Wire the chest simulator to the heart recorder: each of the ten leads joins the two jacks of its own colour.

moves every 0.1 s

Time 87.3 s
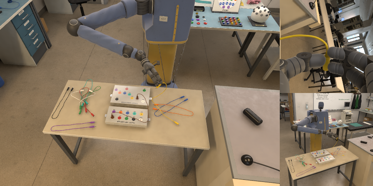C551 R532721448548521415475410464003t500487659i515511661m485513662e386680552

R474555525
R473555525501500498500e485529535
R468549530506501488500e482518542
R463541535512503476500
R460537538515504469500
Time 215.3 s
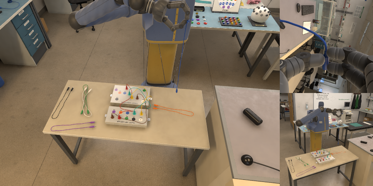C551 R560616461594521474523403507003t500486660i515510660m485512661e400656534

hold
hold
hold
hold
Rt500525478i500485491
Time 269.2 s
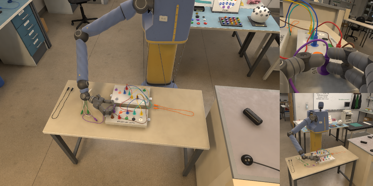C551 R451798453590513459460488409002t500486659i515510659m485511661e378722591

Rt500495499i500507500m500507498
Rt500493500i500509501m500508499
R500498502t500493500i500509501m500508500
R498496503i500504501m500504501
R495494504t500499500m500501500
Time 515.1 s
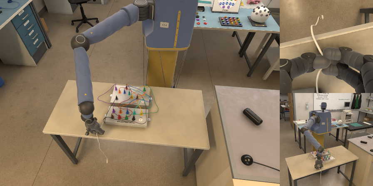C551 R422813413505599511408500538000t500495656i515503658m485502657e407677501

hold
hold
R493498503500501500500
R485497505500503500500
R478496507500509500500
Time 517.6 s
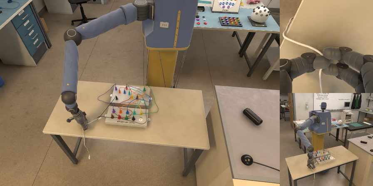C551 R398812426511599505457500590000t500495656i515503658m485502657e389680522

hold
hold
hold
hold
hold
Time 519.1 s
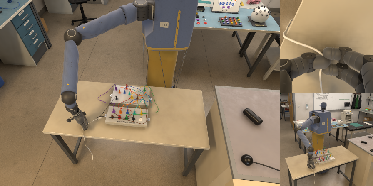C551 R398812426511599505457500590000t500495656i515503658m485502657e389680522

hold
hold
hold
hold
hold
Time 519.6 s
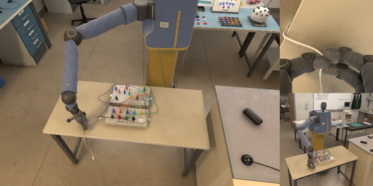C551 R398812426511599505457500590000t500495656i515503658m485502657e389680522

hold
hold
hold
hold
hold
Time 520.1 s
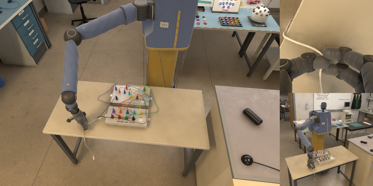C551 R398812426511599505457500590000t500495656i515503658m485502657e389680522

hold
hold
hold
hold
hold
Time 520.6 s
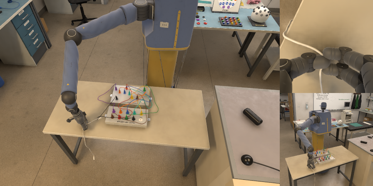C551 R398812426511599505457500590000t500495656i515503658m485502657e389680522

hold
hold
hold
R503488502
R506477503501500499500
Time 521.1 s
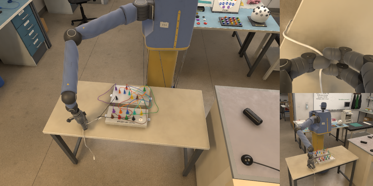C551 R398810427511599505457500590000t500495656i515503658m485502657e388679523

R508468504504499494500
R509467505507498489500e512489484
R510467504509498485500e519483471
R511469505511497482500e529484460
R512472505512497480500e541489450
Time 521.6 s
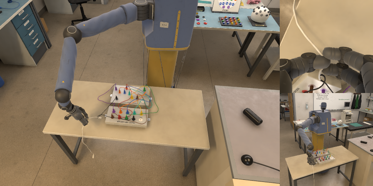C551 R402796429527595515454499589000t500495656i515503658m485502657e393671516

R512475506511497481500e549498444
R511478505509497483500e555502443
R511482504506498487500e552502451
R508488504504499492500e542505462
R505492504
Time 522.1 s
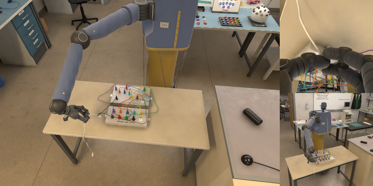C551 R408785431553579531450500587000t500495656i515503658m485502657e411668496

R504499505
hold
hold
R503499504
hold
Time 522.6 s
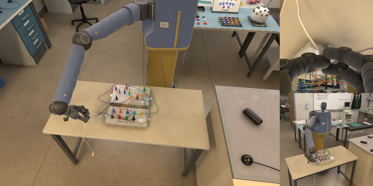C551 R408785431553579532450499587000t500495656i515503658m485502658e414668494

hold
hold
hold
hold
hold
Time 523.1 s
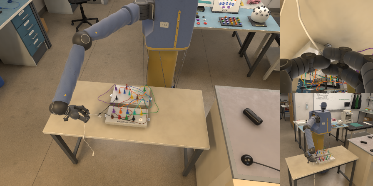C551 R408785431553579532450499586000t500495656i515503658m485502658e414668494

hold
R505502510
R507506516499498501500e482498515
R508509520495493502500e475490524
R511508518491487502500e476489525
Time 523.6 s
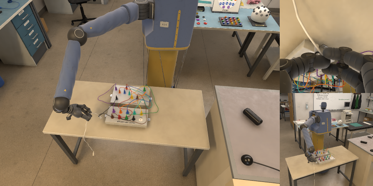C551 R410788437550581532443502582000t500495656i515503658m485502658e405665502

R511507513489484503500
R512509509489483504500
R511504502490482504500
R511506502491481504500e500498500
R512504500491481505500e499502501
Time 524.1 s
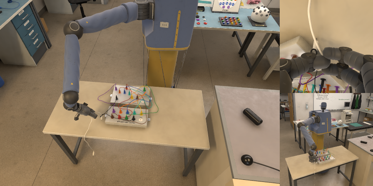C551 R415793439535588531421510561000t500495656i515503658m485502658e398660510

R512503499491480505500
R512502497492480504500
R512502496494480504500
R512501496495480504500e511497488
R512501495495479505500e511498488
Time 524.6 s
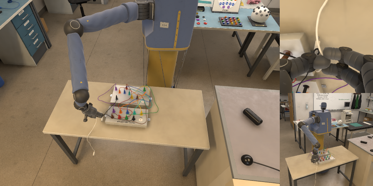C551 R421795437516595528403509524000t500496655i515503658m485502658e400656509

R513501495496479505500
R514500493496479505500
R516501492497480505500
R518501490498481505500e517506482
R518502490499487503500e515513483
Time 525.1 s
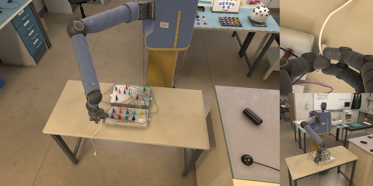C551 R428797432497597526401501487000t500496655i515503658m485502658e407654502

R515503491500493502500
R509501495
R504499499
hold
hold
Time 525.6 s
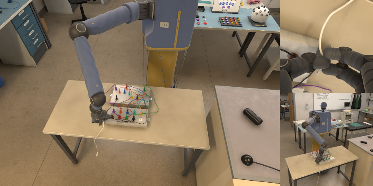C551 R431798430495596526401500483000t500496655i515503658m485502658e411656498

hold
hold
hold
hold
hold
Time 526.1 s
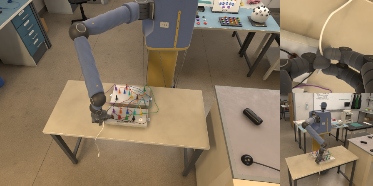C551 R431798430496597526401500483000t500496655i515503658m485502658e411656498

hold
hold
hold
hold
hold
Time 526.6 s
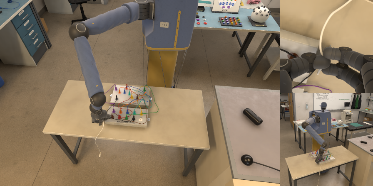C551 R431798430496597526401500484000t500496655i515503658m485502658e411656498

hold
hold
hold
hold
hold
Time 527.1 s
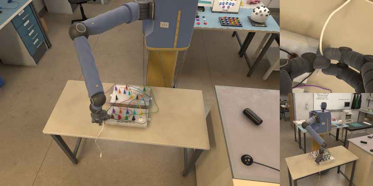C551 R431798430496597526401500484000t500496655i515503658m485502658e411656498

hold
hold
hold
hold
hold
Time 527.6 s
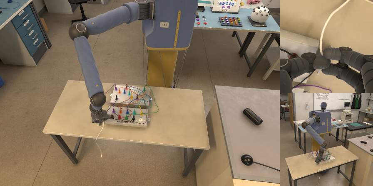C551 R431798430496597526401500484000t500496655i515503658m485502658e411656498

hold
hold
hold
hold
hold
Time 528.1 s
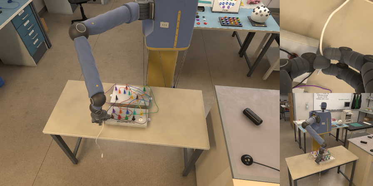C551 R431798430496597526401500484000t500496655i515503658m485502658e411656498

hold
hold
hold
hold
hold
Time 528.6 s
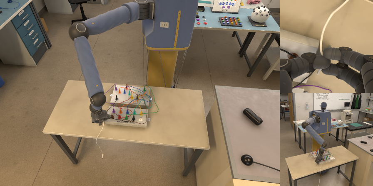C551 R431798430496597526401500484000t500496655i515503658m485502658e411656498

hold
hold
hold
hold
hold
